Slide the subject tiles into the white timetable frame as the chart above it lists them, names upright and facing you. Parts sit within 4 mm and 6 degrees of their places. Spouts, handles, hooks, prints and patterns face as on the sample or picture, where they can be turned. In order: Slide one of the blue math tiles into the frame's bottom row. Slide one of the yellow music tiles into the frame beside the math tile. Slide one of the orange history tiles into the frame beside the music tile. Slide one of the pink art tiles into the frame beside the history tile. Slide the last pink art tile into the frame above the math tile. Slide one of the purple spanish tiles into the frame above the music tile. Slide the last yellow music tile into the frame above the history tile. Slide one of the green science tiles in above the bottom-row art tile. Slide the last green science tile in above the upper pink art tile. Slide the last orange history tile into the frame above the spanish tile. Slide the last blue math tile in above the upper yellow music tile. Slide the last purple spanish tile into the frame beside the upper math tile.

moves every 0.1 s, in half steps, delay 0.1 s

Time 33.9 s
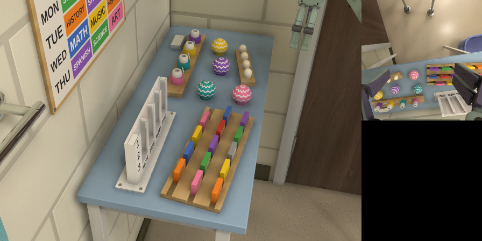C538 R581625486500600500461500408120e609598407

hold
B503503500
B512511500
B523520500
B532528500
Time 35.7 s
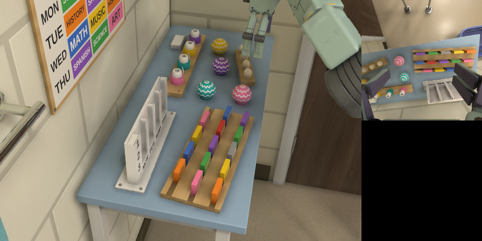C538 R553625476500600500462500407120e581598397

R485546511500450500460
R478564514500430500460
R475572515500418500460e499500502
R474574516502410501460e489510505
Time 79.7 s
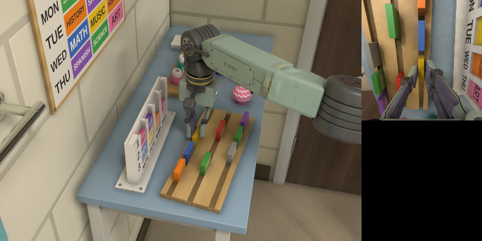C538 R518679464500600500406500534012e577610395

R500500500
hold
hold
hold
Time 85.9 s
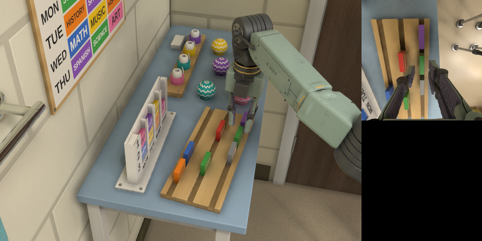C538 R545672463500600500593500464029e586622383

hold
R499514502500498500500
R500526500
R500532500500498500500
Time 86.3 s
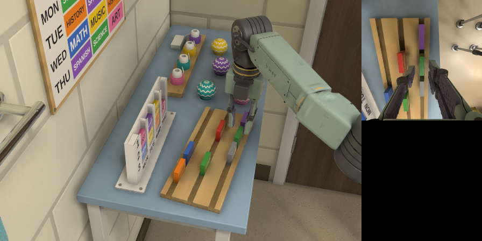C538 R545674463500600500594500465029e586623383

R501530498500498500471
R502520501
R502508501
R500502500
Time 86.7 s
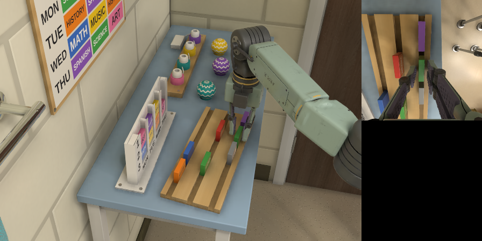C538 R545679463500600500594500466015e586625383

hold
hold
hold
R500486500
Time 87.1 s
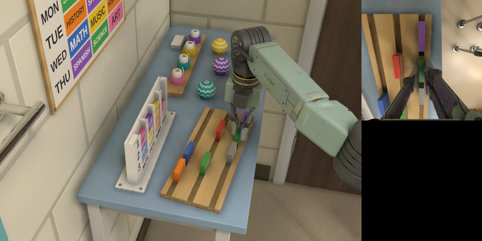C538 R545679463500600500594500466011e586625383

R500468500
R500448500
R500436500500496500500
R497434501500482500500
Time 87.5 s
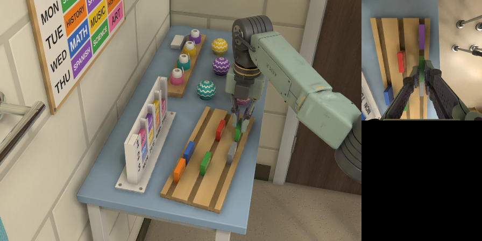C538 R545669463499600500594501467011e586620384

R492438504500462500500
R483448508498438499500
R470454511500418500500
R460458516500406500500
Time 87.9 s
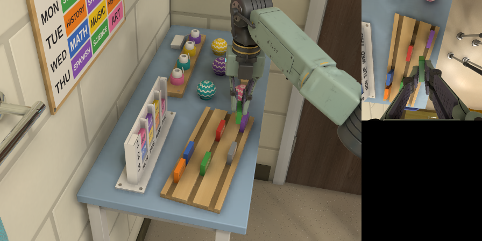C538 R541657465500600500599500510011e586609387

R457464517500404500500
R451470518502402501500e485460533
R450472519502402501500e474484531
R449476518500402500500e473482535
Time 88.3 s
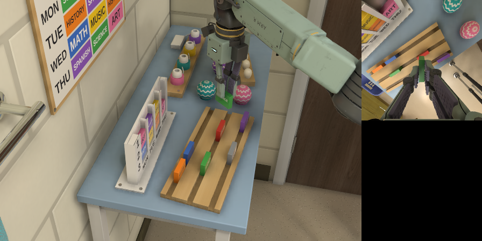C538 R531649469500600500567499574011e582601395

R448478520499402502500e469494534
R448478520499402502500e469492537
R448480520499402502500e469496537
R446480521499400502500e470496540
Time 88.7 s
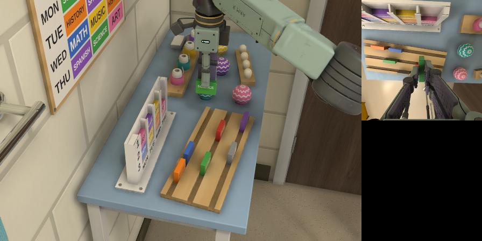C538 R520645473501600500501500600011e575599403

R446484521499400502500e476488542
R448484520501404503500e474490541
R448484520501404503500e472500541
R445486520500402500500e473496547
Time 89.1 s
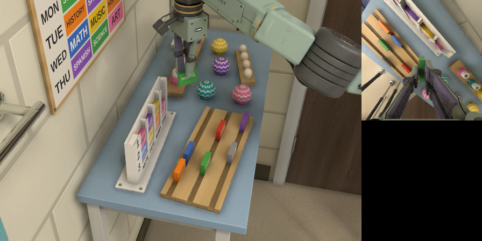C538 R508641477500600500433500574011e568598413

R446492521500410500500
R446500521499424502500
R450512519501446503500
R464522514501472503500
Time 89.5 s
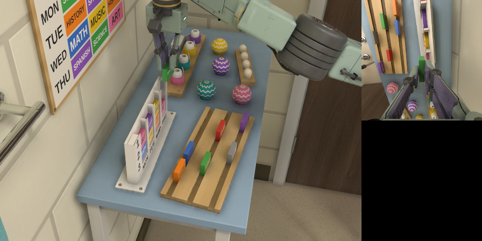C538 R497641482501600500404501527011e563597423

R481526506499490502500
R494518501
hold
hold
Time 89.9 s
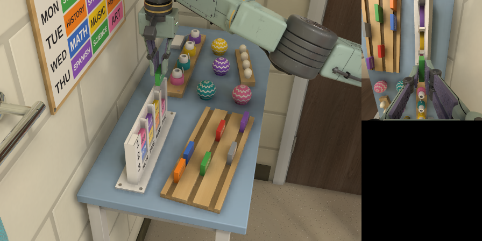C538 R494645483500600500403500523011e562598425

hold
R498508499
R498518499
R498528499
R500530500
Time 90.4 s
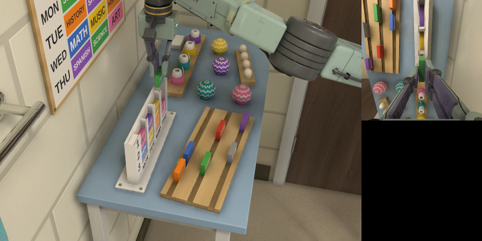C538 R494647483500600500403500523011e562600424

R500530500
R500526500500500500518
R500516500
hold
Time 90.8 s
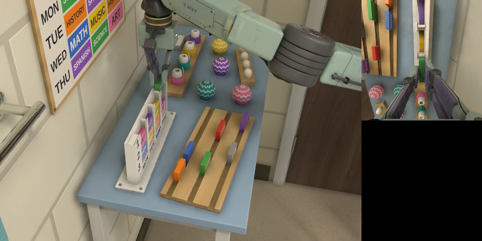C538 R494653483500600499403500523013e561602423

hold
hold
hold
hold
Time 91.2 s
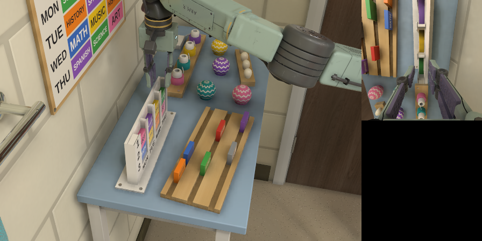C538 R494654483500600499403500523029e561602423

hold
R502486497
R508472488
R525470464
R541480436501502498500e540492435
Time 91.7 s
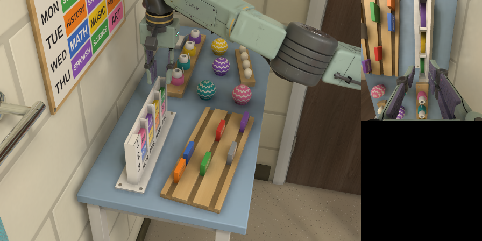C538 R496649479500600499403500523029e564599420

R552498417501504498500e543518413
R556516412500506500500e547530406
R557532410500506500500
R556538415501506498500
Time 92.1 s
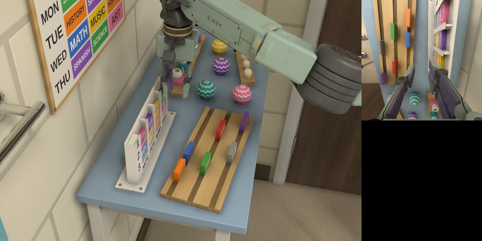C538 R506650463499600500404499526029e571602405

R556546415499506497500
R553550420499506497500
R547560428499506497500
R539564440500506500500
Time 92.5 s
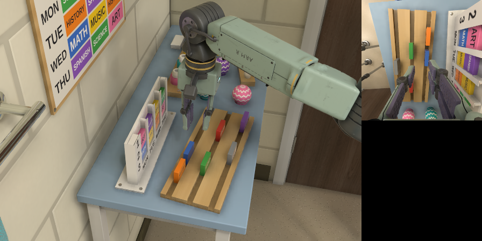C538 R520663444500600500405500531029e589609385

R523556463500504500500
R510540485
R502520497498502499500
hold
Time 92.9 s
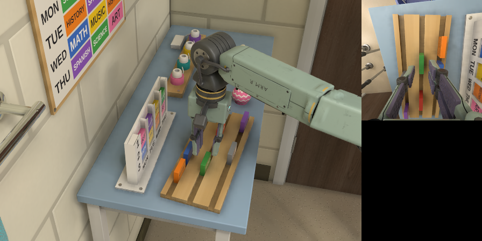C538 R523672439500600500406500533029e593613381

R500500500
hold
R500502500
R500514500
R500526500
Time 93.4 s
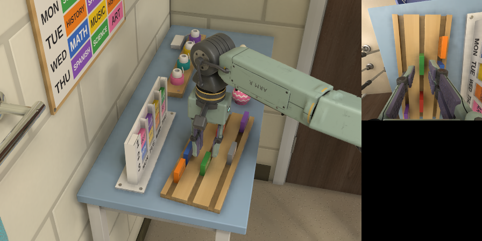C538 R523672438500600500406500533029e593613381

R499532502
R499528502500500500471
R499518502
R500508500
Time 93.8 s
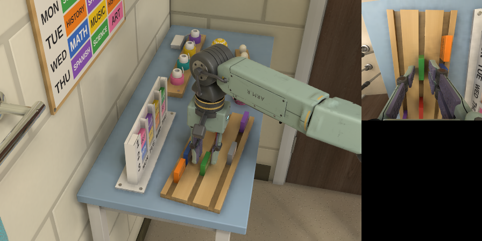C538 R523679439500600500406500533024e592616381

R500502500
hold
hold
hold
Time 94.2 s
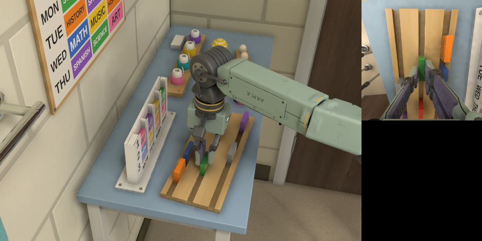C538 R523679439500600500406500533011e592616381

hold
R500488500
R500472500
R500448500e502482504
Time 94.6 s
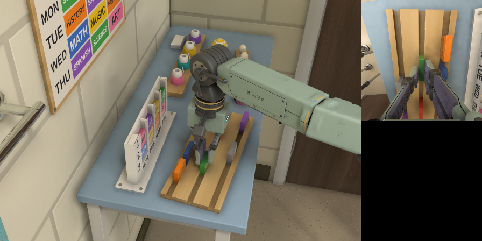C538 R523676439500600500406500533011e592615381

R498428499
R491414499500498500500
R480410501
R459418503500496500500
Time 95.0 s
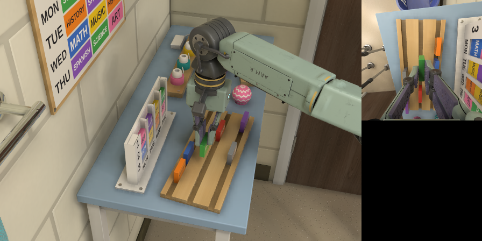C538 R521659439500600500405500533011e592607384

R437426503500494500500
R424438504500492500500
R417450504500492500500
R410458504499492502500
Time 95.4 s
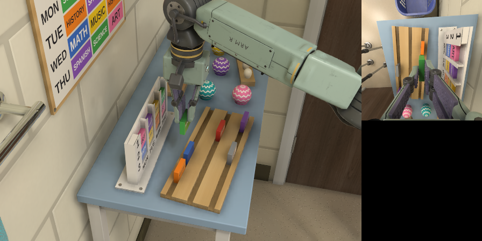C538 R505644439501600501404501528011e581602394

R409468505499492502500
R415488504
R423508503499496502500
R451524500
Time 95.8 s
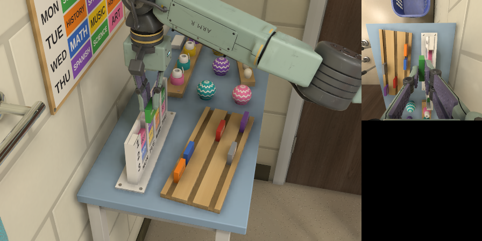C538 R487641440501600501403501523011e569602409

R476528500
R491520499
R498508499499500502500
hold
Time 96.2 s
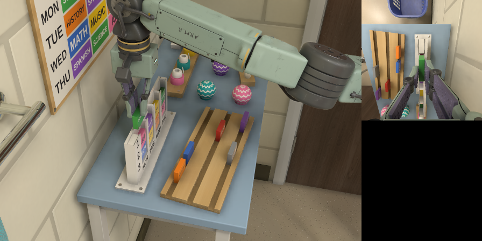C538 R484645440500600500403500523011e567604410

hold
R499508502
R501518503
R500528500
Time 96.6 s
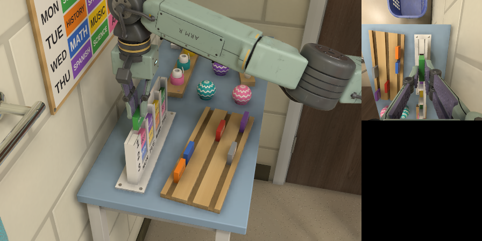C538 R484646441500600500403500523011e567605410

R500532500
R500530500
R500524500500500500518
R500514500
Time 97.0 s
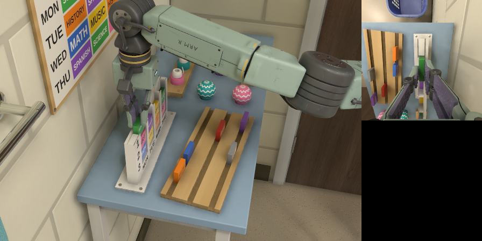C538 R484652441500600500403500523011e567607408

R500506500
hold
hold
hold
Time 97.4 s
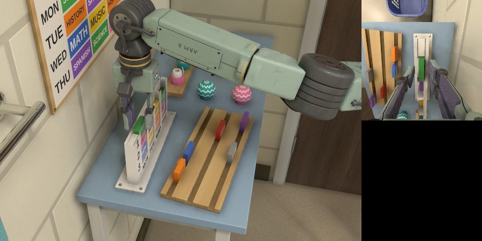C538 R484653441500600500403500523029e567608408

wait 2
R501490498
R507478497
R526470491
R545474485500502500500
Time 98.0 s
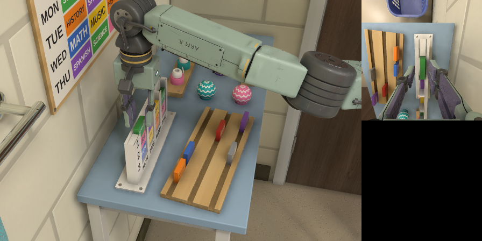C538 R486650440500600500403500523029e569606406

R564498478500506500500
R573528475500508500500e554512433
R567556476501508498500
R558572479501510498500
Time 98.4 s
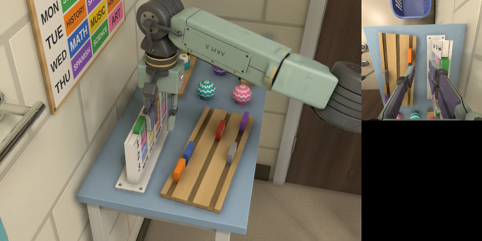C538 R501654435499600500404499528029e580607393

R541578487501510498500
R526574491501508498500
R513560495501506498500
R507538497500504500500
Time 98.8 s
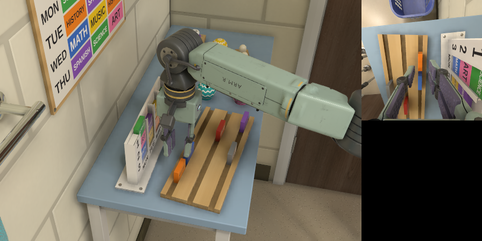C538 R507668433500600500406500533029e584613387

R503518499
hold
hold
hold
R500512500
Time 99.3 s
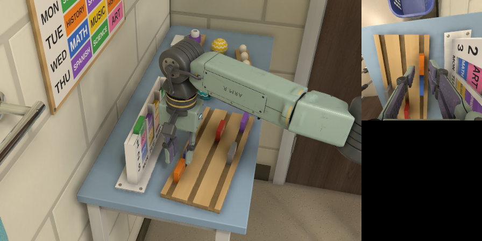C538 R507672432499600500406499534029e585615386

R500524500
R500532500
R497530501500500500471
R500520500
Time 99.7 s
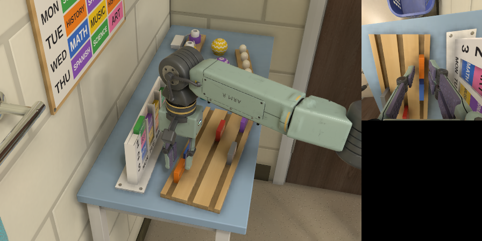C538 R507678432500600500406500534028e585618385

R500508500
R500502500
hold
hold
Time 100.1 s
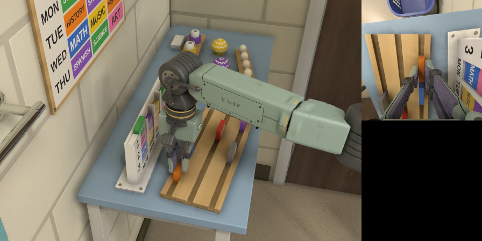C538 R507679432500600500406500534012e585618385

R500488500
R500470500
R500442500
R500420500500498500500
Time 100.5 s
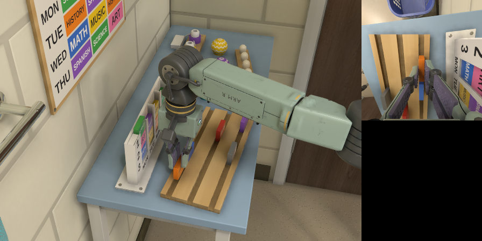C538 R507672432500600500406500534011e585615386

R495404507
R488402514500496500500
R476406527498492499500
R464414541498490499500
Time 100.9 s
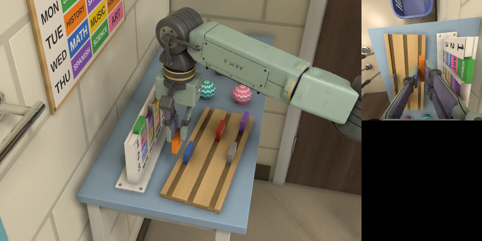C538 R505652435500600500405500531011e583605392

R451428556500490500500
R441448564500490500500
R439478567500492500500
R444504564
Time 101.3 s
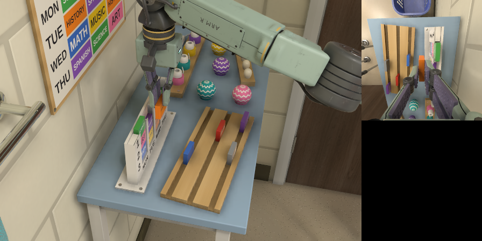C538 R495640447501600500403501525011e574600403

R462522542499498502500
R481528521
R494520505
hold
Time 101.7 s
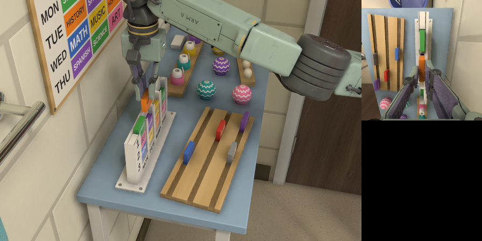C538 R488644455500600500403501523011e566602414

hold
hold
R498510499
R498520499
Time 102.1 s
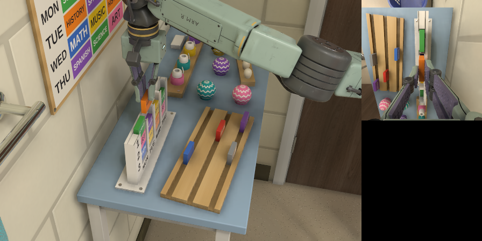C538 R488645455500600500403500523011e566603413

R500528500
R500530500
R500528500
R500524500500500500518
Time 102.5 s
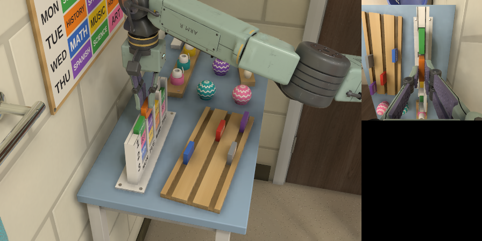C538 R487651454500600500403500523011e565605412

R500516500
hold
hold
hold
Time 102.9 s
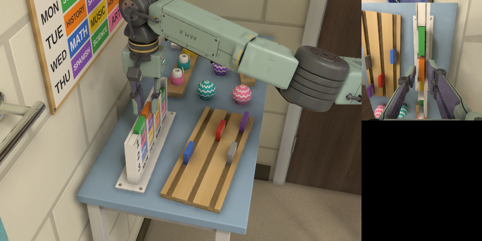C538 R488653454500600500403500523029e565606411

hold
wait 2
R503488499e501502498
R508476498
R526472494
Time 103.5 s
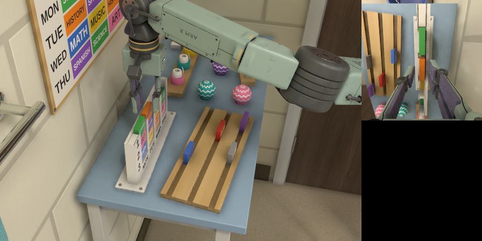C538 R488652454500600500403500523029e565606411

R548476487500502500500
R567502480500504500500
R577530480500506500500
R571554481501508498500
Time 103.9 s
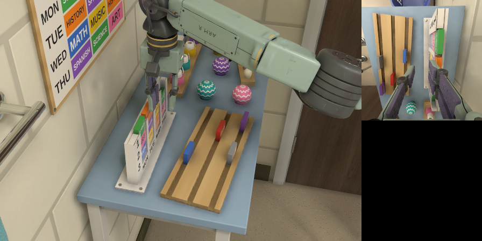C538 R501651451499600499403499526029e575604400

R562568484501510498500
R547578488501510498500
R533576491501508498500
R518560495501506498500
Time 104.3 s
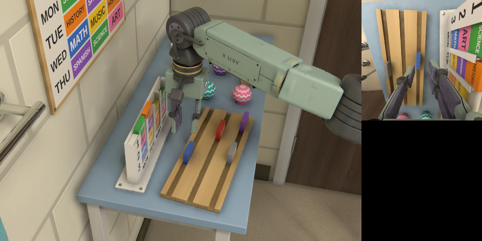C538 R512667448499600500405500532029e582610390

R508538498
R502516501500502500500
hold
R500500500
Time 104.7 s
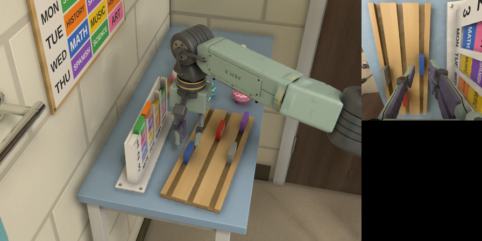C538 R513672448500600500406500534029e582612389

hold
R500502500
R500512500
R500524500
R500532500
R499530502500500500471
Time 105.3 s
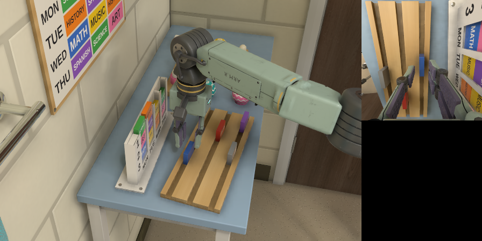C538 R513675448500600500406500534029e581614389

R499520502
R500506500
hold
hold
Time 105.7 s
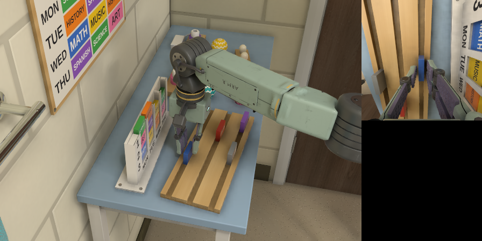C538 R513679448500600500406500534017e581616389

hold
hold
R500500500
hold
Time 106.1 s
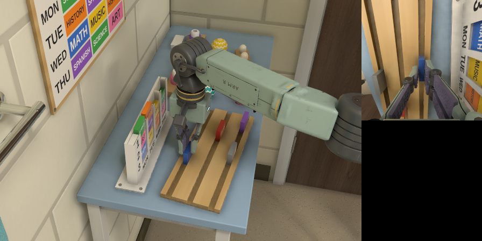C538 R513679448500600500406500534011e581616389

hold
R500486500
R500470500
R500450500e502484504
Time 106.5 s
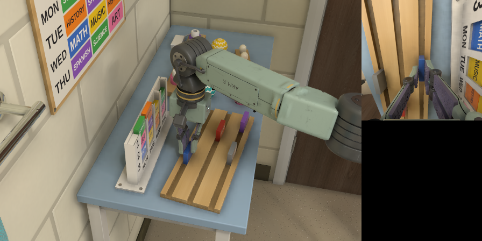C538 R513677448500600500406500534011e581614389

R500440500500502500500
R500440500500518500500
R499448502500538500500
R496454502500564500500
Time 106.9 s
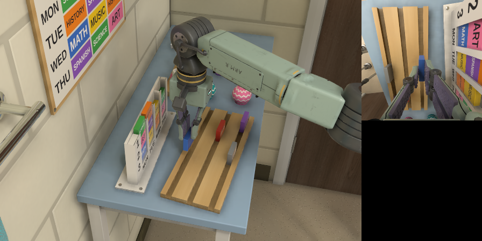C538 R513665448500600500410500543011e582610390

R494454505498586499500
R490456510498598499500
R485456514500604500500
R483460515500604500500
